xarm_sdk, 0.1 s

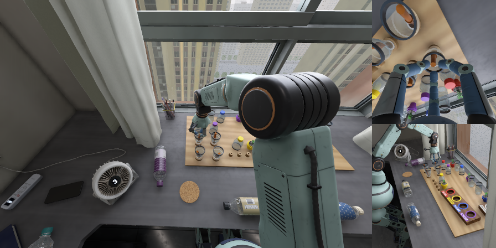R 501 141 119, 0 0 -100, 91 41 0, 20, tips 0 -18 146, 16 9 146, -15 9 147. Base. Camera 55 212 691, 67 1 -74, 2 -100 0
arm.set_servo_cartesian([500.7, 141.3, 118.5, -179.9, 0.3, 114.0])
arm.set_gripper_position(121)
arm.move_thumb(0.0, -18.1, 146.5)
arm.move_index(16.3, 9.4, 146.2)
arm.move_middle(-15.3, 8.6, 146.6)
base.move(0.0, 0.0, 0.0)

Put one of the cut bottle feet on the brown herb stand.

arm.set_servo_cartesian([501.4, 141.3, 129.2, -179.9, 0.3, 114.0])
arm.set_gripper_position(154)
arm.move_thumb(0.0, -21.1, 146.5)
arm.move_index(18.9, 11.0, 146.2)
arm.move_middle(-17.7, 10.5, 146.7)
